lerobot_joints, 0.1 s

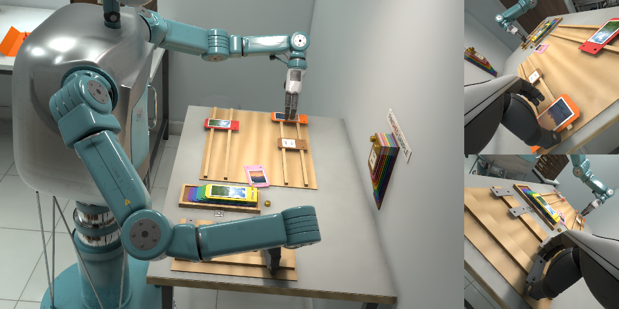R joints 50 42 -26 75 88 -100 -82, 495 -311 17, 0 1 -100, -15 99 1, 56, tips 15 11 125, 21 81 125, 4 81 125. L joints 67 39 -35 50 87 -98 -87, 560 348 41, 0 0 -100, -1 100 0, 65, tips 15 -6 124, 21 -87 126, 4 -87 125. Torso joints 271. Base. Camera 390 -1080 808, 0 83 -56, 100 5 7
{"right_j1.pos": 50.5, "right_j2.pos": 41.8, "right_j3.pos": -25.8, "right_j4.pos": 74.6, "right_j5.pos": 87.6, "right_j6.pos": -100.2, "right_j7.pos": -82.5, "right_grip.pos": 58, "right_thumb_x.pos": 14.8, "right_thumb_y.pos": 10.8, "right_thumb_z.pos": 124.6, "right_index_x.pos": 21.2, "right_index_y.pos": 81.4, "right_index_z.pos": 125.4, "right_middle_x.pos": 4.4, "right_middle_y.pos": 81.4, "right_middle_z.pos": 125.1, "left_j1.pos": 67.3, "left_j2.pos": 38.6, "left_j3.pos": -34.6, "left_j4.pos": 50.4, "left_j5.pos": 87.0, "left_j6.pos": -97.7, "left_j7.pos": -87.1, "left_grip.pos": 68, "left_thumb_x.pos": 14.9, "left_thumb_y.pos": -6.5, "left_thumb_z.pos": 123.9, "left_index_x.pos": 20.9, "left_index_y.pos": -87.1, "left_index_z.pos": 125.7, "left_middle_x.pos": 4.1, "left_middle_y.pos": -86.6, "left_middle_z.pos": 125.1, "t1.pos": 271.4, "forward.pos": 0.0, "left.pos": 0.0, "turn_left.pos": 0.0}

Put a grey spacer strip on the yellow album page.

{"right_j1.pos": 50.7, "right_j2.pos": 41.9, "right_j3.pos": -25.7, "right_j4.pos": 74.9, "right_j5.pos": 87.7, "right_j6.pos": -100.5, "right_j7.pos": -82.1, "right_grip.pos": 42, "right_thumb_x.pos": 14.8, "right_thumb_y.pos": 14.8, "right_thumb_z.pos": 124.6, "right_index_x.pos": 21.2, "right_index_y.pos": 80.2, "right_index_z.pos": 125.3, "right_middle_x.pos": 4.4, "right_middle_y.pos": 81.4, "right_middle_z.pos": 125.0, "left_j1.pos": 67.2, "left_j2.pos": 38.6, "left_j3.pos": -34.6, "left_j4.pos": 50.4, "left_j5.pos": 87.0, "left_j6.pos": -97.7, "left_j7.pos": -87.1, "left_grip.pos": 69, "left_thumb_x.pos": 15.1, "left_thumb_y.pos": -6.0, "left_thumb_z.pos": 123.9, "left_index_x.pos": 20.9, "left_index_y.pos": -87.3, "left_index_z.pos": 125.7, "left_middle_x.pos": 4.1, "left_middle_y.pos": -86.5, "left_middle_z.pos": 125.1, "t1.pos": 271.4, "forward.pos": 0.0, "left.pos": 0.0, "turn_left.pos": 0.0}
